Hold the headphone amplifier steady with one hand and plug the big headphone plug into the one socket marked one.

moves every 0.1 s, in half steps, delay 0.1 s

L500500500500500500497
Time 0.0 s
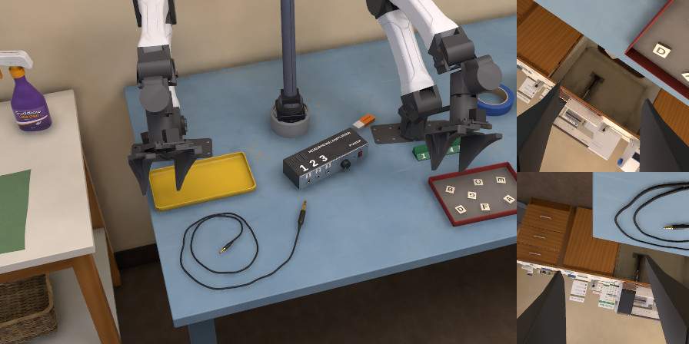C546 R441761486513567427586530542076 L594762500498563423587539530075

L488502498503508492500
L469504494510518481495
L450506490516532468500
L440506490521544457497
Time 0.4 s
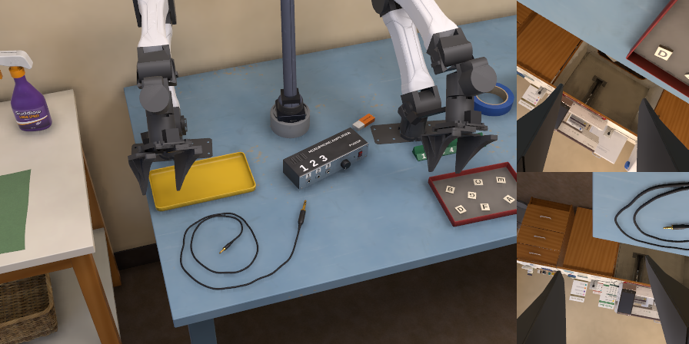C546 R441761486513567427586530542076 L589763499497567426593530523070

L436506488522554453500
L436508490524558453500
L438510490524562453500
L440512490524564455495
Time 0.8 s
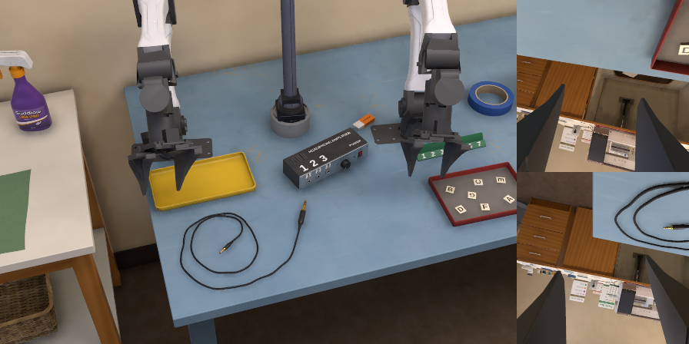C546 R441761486513567427586530542076 L578764497495578437600502494067

L442512491525566457500
L442510491523568461497
L444510491523568463500
L447508493522568467500
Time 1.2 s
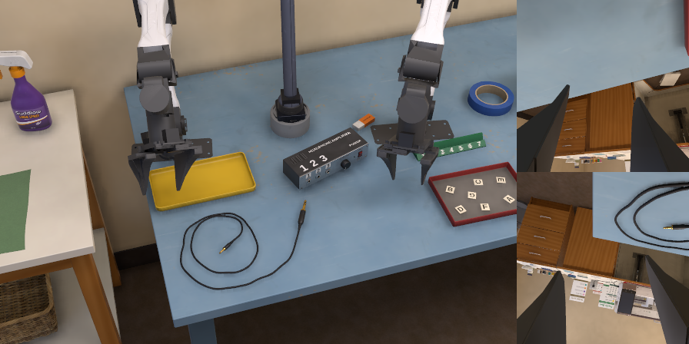C546 R441761486513567427586530542076 L569766495492587451588483455059

L447508493522570469500
L449506494520572471495
L449506494521574475500
L449506494521576477500
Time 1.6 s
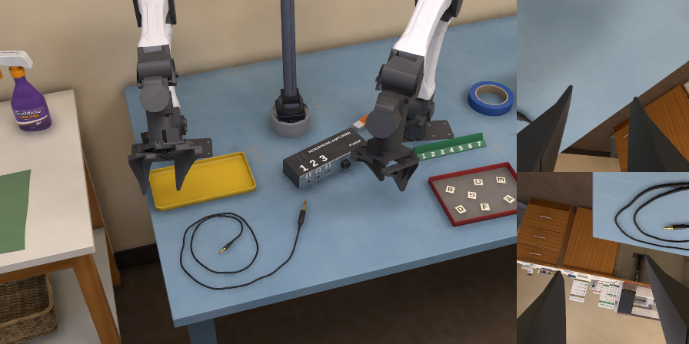C546 R441761486513567427586530542076 L560767494490594466558478421054

L449506492520576481500
L449506494520576483496
L449506494521576487500
L449506492521578491500
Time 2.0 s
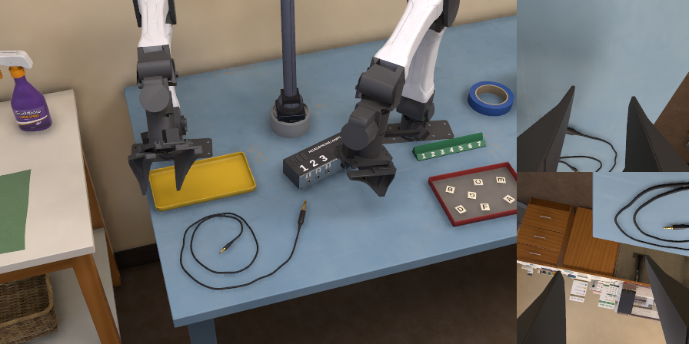C546 R441761486513567427586530542076 L551768493489598483515485402050

L447508493519578493500
L445508493518578498500
L445508493518578500500
L445508493519578504500
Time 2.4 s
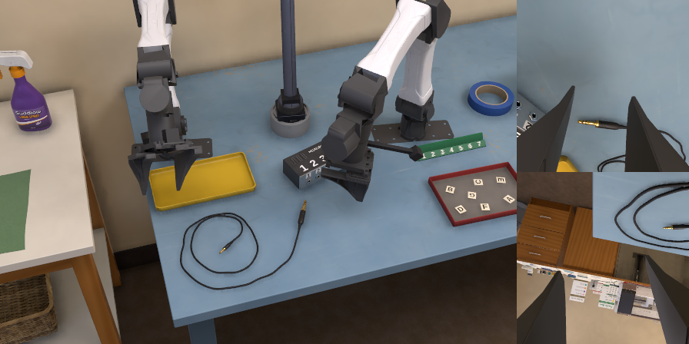C546 R441761486513567427586530542076 L542770492487599499470495405050

L442508491519578506500
L438510490517578510500
L432512489518578514500
L428512487518576516500
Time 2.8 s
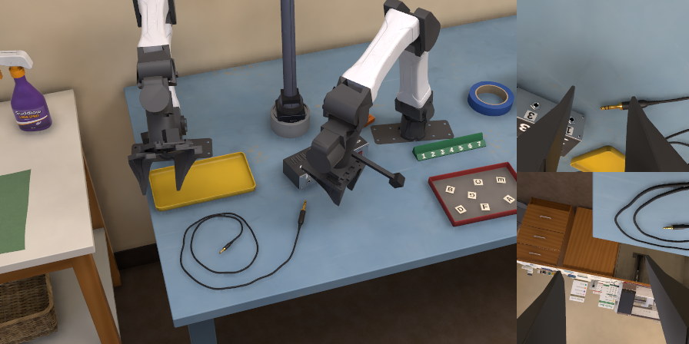C546 R441761486513567427586530542076 L532771490486598516430502428050

L420516486516564514500
L411522485511546511500
L418534486507526507500
L434546488
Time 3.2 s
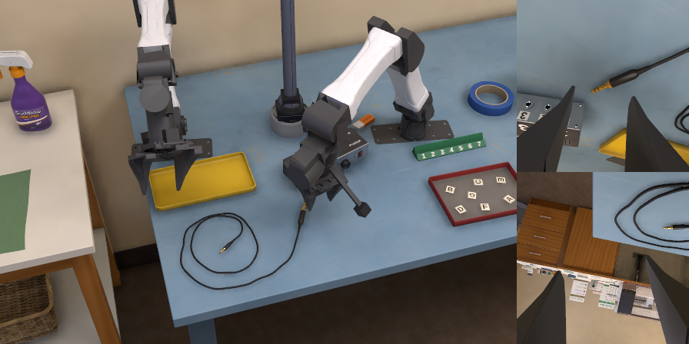C546 R441761486513567427586530542076 L518774487485595527412500452050

L459542493
hold
L490512497
hold
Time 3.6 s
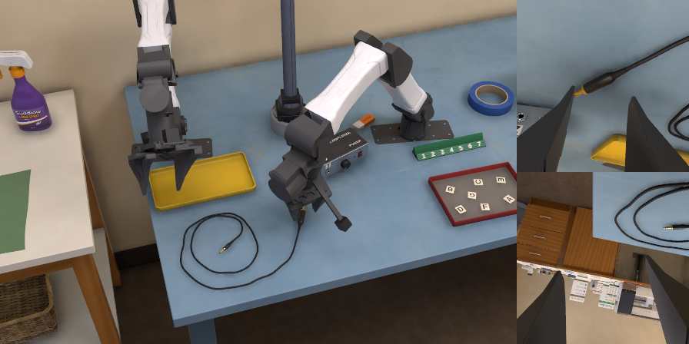C546 R441761486513567427586530542076 L514780486486595528411501454050

L494502501500502502497
L491510505501504504500
L488520514501508506495
L492534515503508506500
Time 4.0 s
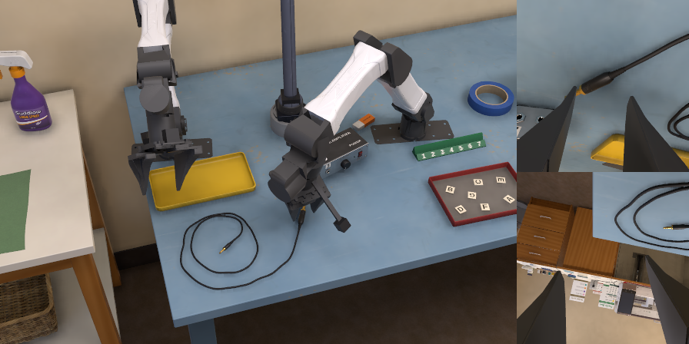C546 R441761486513567427586530542076 L513781487485595529410499456042

L500542512504506503500
L501538506
L499528504
L499520504
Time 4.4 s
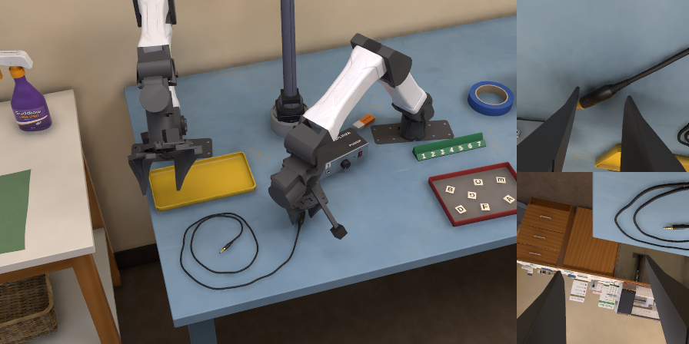C546 R441761486513567427586530542076 L513787488484594530409498458042

L501514504
hold
L501510504504500498460
L501510504504500498460
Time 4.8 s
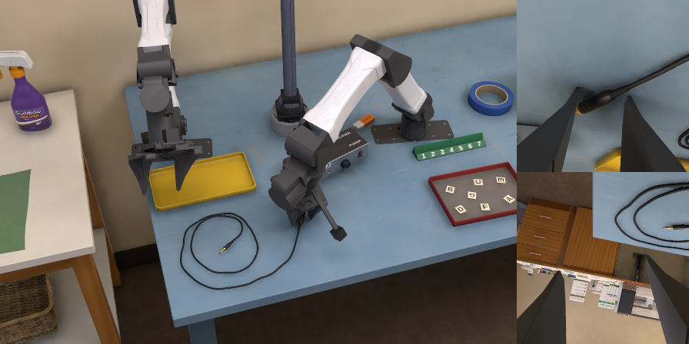C546 R441761486513567427586530542076 L513787489484594530409498458040

L500510502502500500460
hold
hold
hold
R518508498502488504494 L502490502
